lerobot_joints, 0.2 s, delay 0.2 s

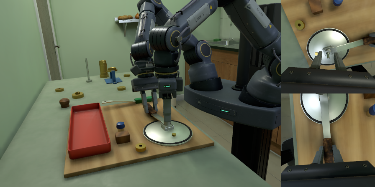R joints 2 40 23 102 -29 38 -36, 480 -45 30, 10 32 -94, 95 -30 0, 25. L joints -47 55 -56 83 25 64 137, 528 107 71, 0 0 -100, -60 -80 0, 34. Torso joints 478. Base. Camera 907 566 332, -51 -80 -30, -83 55 -6
{"right_j1.pos": 2.4, "right_j2.pos": 39.9, "right_j3.pos": 22.9, "right_j4.pos": 102.2, "right_j5.pos": -28.6, "right_j6.pos": 38.4, "right_j7.pos": -36.1, "right_grip.pos": 23, "left_j1.pos": -47.3, "left_j2.pos": 54.6, "left_j3.pos": -55.8, "left_j4.pos": 82.6, "left_j5.pos": 25.4, "left_j6.pos": 63.9, "left_j7.pos": 136.7, "left_grip.pos": 31, "t1.pos": 478.0, "forward.pos": 0.0, "left.pos": 0.0, "turn_left.pos": 0.0}

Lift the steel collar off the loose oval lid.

{"right_j1.pos": 2.5, "right_j2.pos": 39.8, "right_j3.pos": 23.0, "right_j4.pos": 102.2, "right_j5.pos": -28.6, "right_j6.pos": 38.3, "right_j7.pos": -36.2, "right_grip.pos": 0, "left_j1.pos": -46.5, "left_j2.pos": 55.9, "left_j3.pos": -54.9, "left_j4.pos": 83.5, "left_j5.pos": 26.3, "left_j6.pos": 61.6, "left_j7.pos": 136.2, "left_grip.pos": 31, "t1.pos": 478.1, "forward.pos": -0.1, "left.pos": 0.0, "turn_left.pos": 0.0}
